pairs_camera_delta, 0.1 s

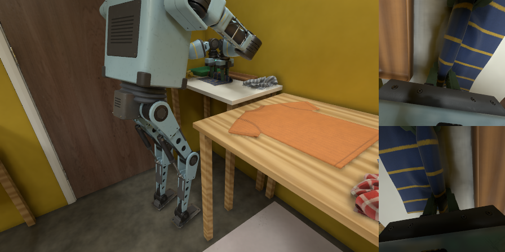R 230 -311 1292, 6 89 45, 85 -28 44, 22. L 170 -356 1388, 6 89 44, -86 28 -43, 19. Base. Camera 1127, -6 -89 -44

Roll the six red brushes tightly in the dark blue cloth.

R: position x=-1 y=+1 z=+0 rotation rx=-0.1 ry=-0.1 rz=+0.1 grip=-1 | L: position x=+1 y=+3 z=+2 rotation rx=+0.0 ry=-0.4 rz=-0.1 grip=+3 | base forward=+0 left=+0 turn_left=+0.0
